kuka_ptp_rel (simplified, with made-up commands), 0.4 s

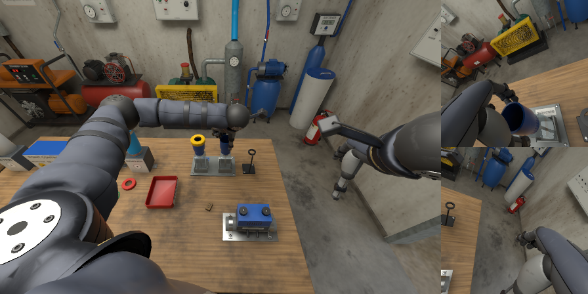R joints 111 40 -93 130 -108 88 -89, 445 -96 347, 0 0 -100, 100 0 0, 96, tips 15 -12 123, 21 106 124, 4 106 125, -13 107 122, -28 104 102. L joints 80 44 -90 105 47 -98 110, 565 250 190, 0 0 -100, -64 -77 0, 61, tips 15 -9 124, 24 -85 125, 7 -85 125, -10 -40 66, -22 -39 59. Torso joints 775. Base. Camera 121 38 667, 61 33 -72, 47 -88 0

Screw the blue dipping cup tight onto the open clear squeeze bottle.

R: PTP_REL {A1 -0.02, A2 0.06, A3 -0.01, A4 -0.01, A5 -0.02, A6 -0.04, A7 -0.06}
L: PTP_REL {A1 -0.02, A2 0.07, A3 0.01, A4 0.06, A5 -0.10, A6 0.03, A7 0.22}
L: GRIP(51.2)
L: SET_thumb({thumb_x 0.0, thumb_y -5.2, thumb_z 0.0})
L: SET_index({index_x 0.1, index_y 5.1, index_z 0.0})
L: SET_middle({middle_x 0.0, middle_y 5.2, middle_z 0.0})
